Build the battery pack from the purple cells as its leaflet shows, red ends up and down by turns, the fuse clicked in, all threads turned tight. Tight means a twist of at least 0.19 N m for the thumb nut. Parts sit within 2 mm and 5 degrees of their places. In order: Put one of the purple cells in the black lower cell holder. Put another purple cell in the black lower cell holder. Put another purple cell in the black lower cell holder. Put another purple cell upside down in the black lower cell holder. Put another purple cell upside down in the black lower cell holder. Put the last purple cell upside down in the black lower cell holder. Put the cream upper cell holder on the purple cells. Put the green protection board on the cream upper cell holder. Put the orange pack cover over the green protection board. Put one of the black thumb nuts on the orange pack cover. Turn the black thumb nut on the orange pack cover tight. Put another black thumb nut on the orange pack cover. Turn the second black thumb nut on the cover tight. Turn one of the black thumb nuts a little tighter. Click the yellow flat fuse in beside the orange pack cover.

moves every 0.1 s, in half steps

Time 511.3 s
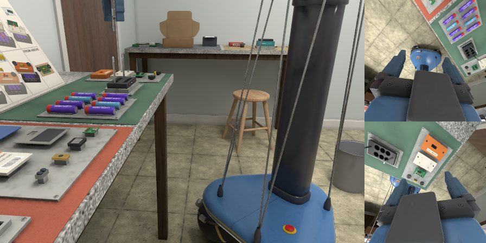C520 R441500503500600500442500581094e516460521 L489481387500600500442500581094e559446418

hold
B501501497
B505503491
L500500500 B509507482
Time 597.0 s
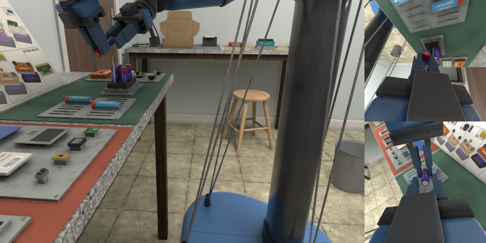C520 R454513433453550427416500554036e553466506 L450518428527587542416501554017e514464397

R500500500500500500477
hold
hold
hold
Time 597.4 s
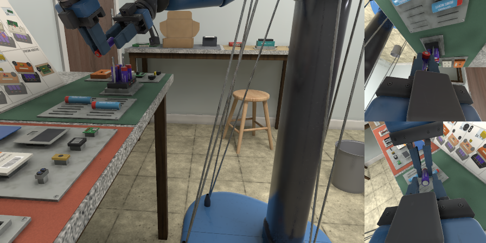C520 R453513433453550427416500554033e553466506 L450518427527587542416501554017e514464397

hold
hold
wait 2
R500498500500500500495 L500500500500500500511
hold
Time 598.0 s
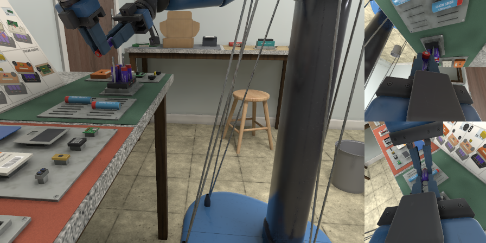C520 R453513433453550427416500554017e553466506 L450518427527587542416501554017e514464397

hold
hold
R502498502 L500498498
R506494510502498500500 L494490490
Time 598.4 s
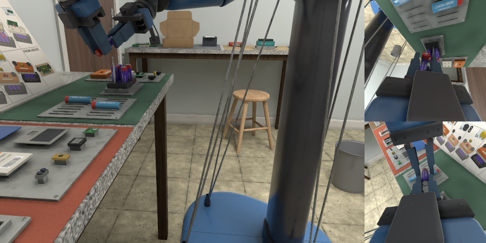C520 R454513433453550427416500554017e553466506 L450518427527587542416501554028e514464397

R512488520506496498500 L490482480500502502503
R511484528518492494500 L491484470498512506500
R507486534530488491500 L493492462494522510503
R503488534536484487500 L495502460494528512500
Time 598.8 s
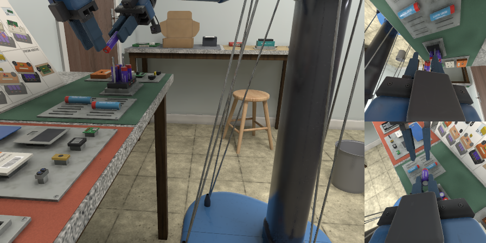C520 R456510440462564433412496547017e554466506 L448515420527589536423497563034e512464396

R501490534540484485500 L499510464494530514504
R501490532542484485500 L501512466492530514500
R501490532542482487500 L503512468492530514503
R501492530540482487500 L503512468494530514500
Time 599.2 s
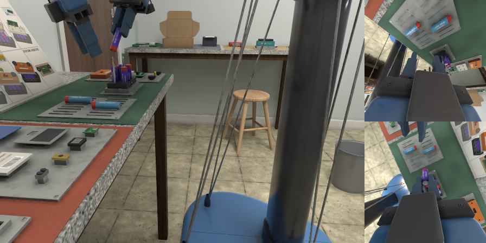C520 R457508447477585453406493533017e546467503 L448518412524594526440494580041e513464396

R503494528540484485500 L503512466494530514504
R503494528540484485500 L503512466492530514500
R503496526540482487500 L501512468492530514503
R503500526540482487500 L499512468492530514500
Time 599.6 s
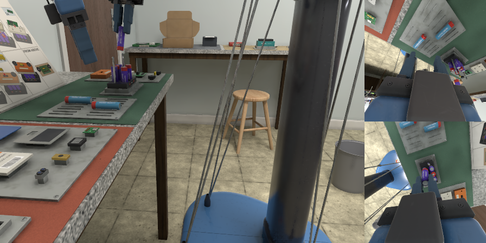C520 R458507453491597479402496519017e536466498 L448520405519597516461493592048e517465396

R503508524538484487500 L501512468494530514504
R504532518532486489500 L501512470494530514500
R504556512522490492500 L501512468492530514503
R502572508512494496500 L501512468492530514500
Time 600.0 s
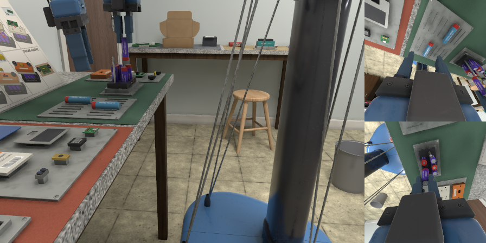C520 R458517457500600499400500510017e529465494 L448523398511599507484495599055e521466395

R500574504 L501512470494530514503
R500560500 L501510474494528512500
R502540500 L501508476494524512500
R500518500 L498506480496518510500
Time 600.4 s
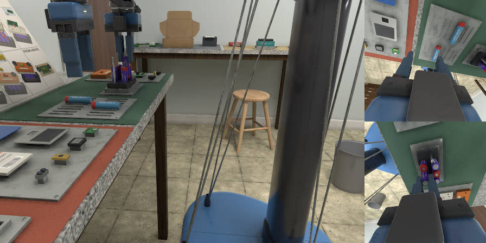C520 R458528457500600500400500509017e529464494 L448525392502600501504499600058e526466395

L500506484496514508500
L500502490498508504500
hold
hold
L500500502
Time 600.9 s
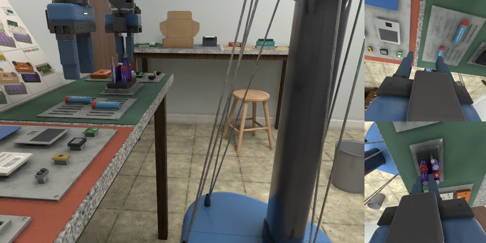C520 R458529457500600500400500509017e529465494 L448526390500600500509500600058e528466395

hold
hold
R502502498
R500506498
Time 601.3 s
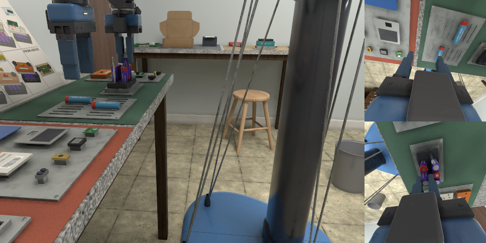C520 R458529457500600500400500509017e529465494 L448526391500600500509500600058e528466395

R500508498
R500510498
R500512500
R500512498
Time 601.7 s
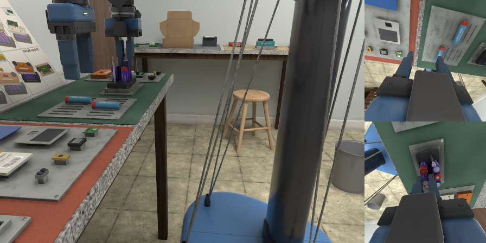C520 R458531457500600500400500509017e529464494 L448526391500600500509500600058e528466395

R500510498
R500510498
R500510498
R500510498
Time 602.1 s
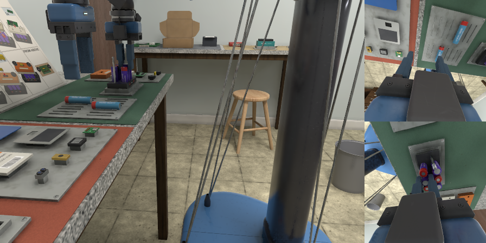C520 R458534457500600500400500509017e528464493 L448526391500600500509500600058e528466395

R500510500
R500510500498500500510
R500506498498500500503
hold
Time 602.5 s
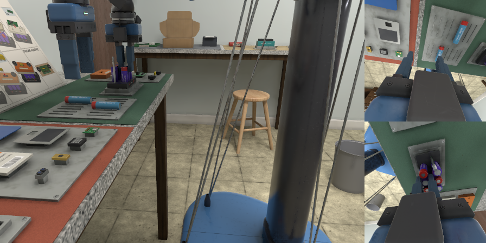C520 R458535457500600500400500509024e528464493 L448526391500600500509500600058e528466395

hold
R500502500
hold
hold
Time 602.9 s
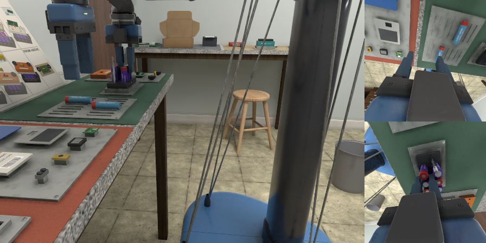C520 R458536457500600499400500509020e528464493 L448526390500600500509500600058e528466395

hold
hold
R500484502
R500464502
R500438500
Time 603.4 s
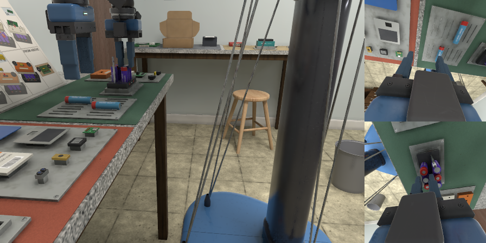C520 R458530457500600499400500509020e529464494 L448526391500600500509500600058e528466395

R498420508
R487436540
R478466574502502500535
R474490591
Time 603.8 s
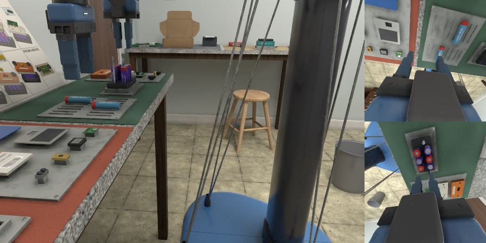C520 R455519468500600500400500510020e530465496 L448526390500600500509500600058e528466395

R472506597500500500540
R474522595500500500540
R474534591502500500538
R474544585
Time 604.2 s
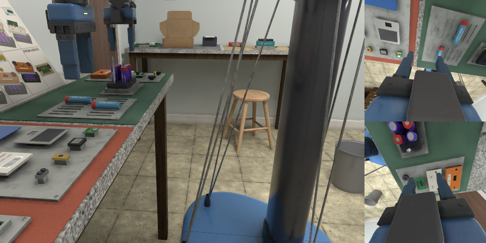C520 R450523487500600499400500510054e529465500 L448526391500600500509500600058e528466395

R476552582
R478558578
R481558568
R487548542
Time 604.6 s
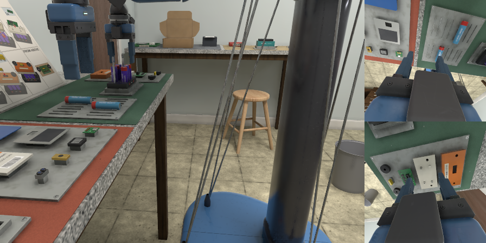C520 R445537505501600500400501510063e524464503 L448526391500600500509500600058e528466395

R494536516
R500520502
R500506500
R500500500500502500500
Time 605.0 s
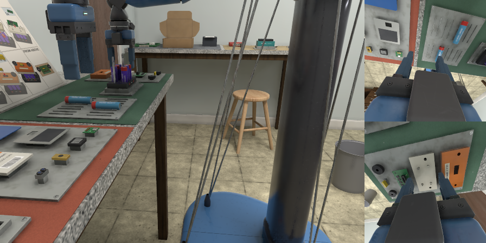C520 R445541505500600500400500510063e522463503 L448526391500600500509500600058e528466395

hold
hold
R500508500
R500516500500500502500
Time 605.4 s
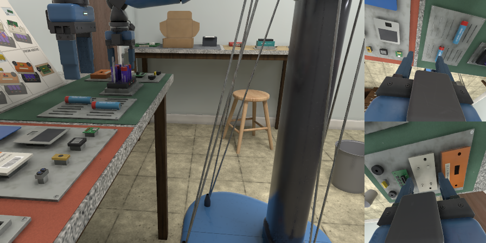C520 R445542506500600500401500511063e522463503 L448526391500600500509500600058e528466395

R500520498
R502522498
R500522500
R500518500
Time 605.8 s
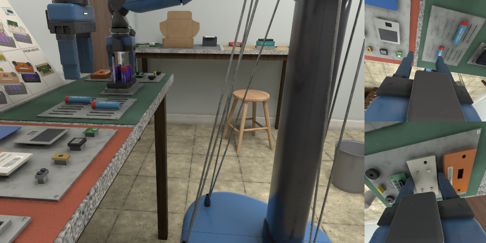C520 R445547505500600500401500511063e521463503 L448526391500600500509500600058e528466395

R500510500
hold
hold
R502500500500500500489
hold
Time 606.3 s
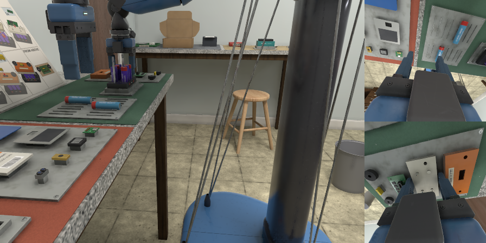C520 R445548505500600500401500511063e521463503 L448526391500600500509500600058e528466395

hold
hold
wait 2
R500496500500500500493
R500486500500500500504
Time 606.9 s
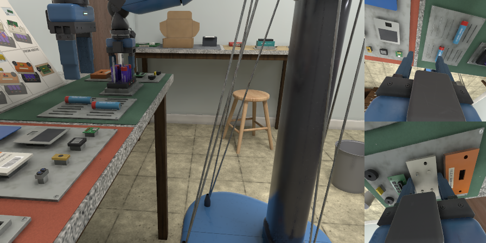C520 R445547505500600500401500511058e521463503 L448526391500600500509500600058e528466395

R500470500
R502448492
R504432480
R509428462
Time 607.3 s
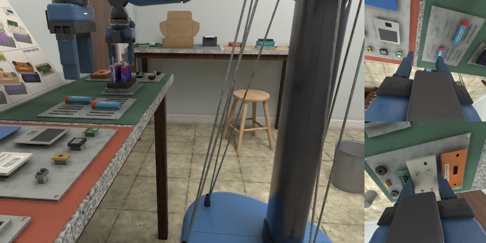C520 R445537503499600500401499511058e524464503 L448526391500600500509500600058e528466395

R511430446500498498500
R513432436
R513436430
R516454422498498500500
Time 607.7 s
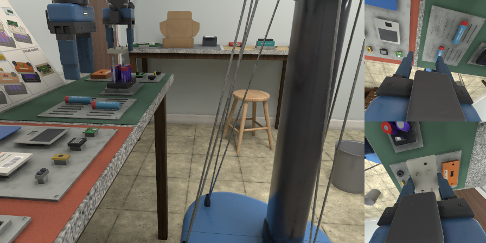C520 R448522490500600500401500510058e527465500 L448526391500600500509500600058e528466395

R518474412
R520488408
R518496406
R518500408
